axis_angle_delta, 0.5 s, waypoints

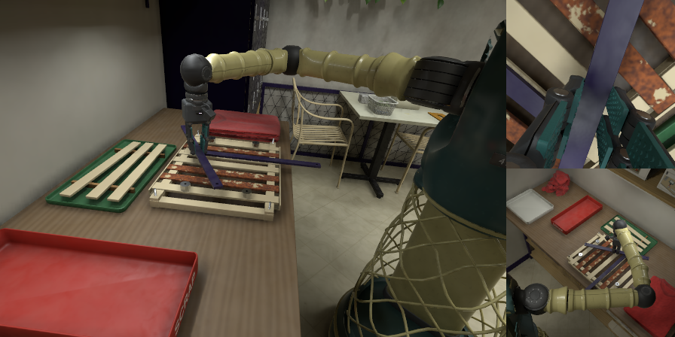R 545 -710 88, 0 -1 -100, 94 -33 0, 25. Base. Camera 971 -38 457, -62 -61 -49, -73 68 8

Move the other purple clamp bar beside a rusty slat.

position: -4.6 5.2 0.2; rotation: 0.01 0.01 1.00 33.3; gripper: 1.6
base: 0.0 0.0 0.0
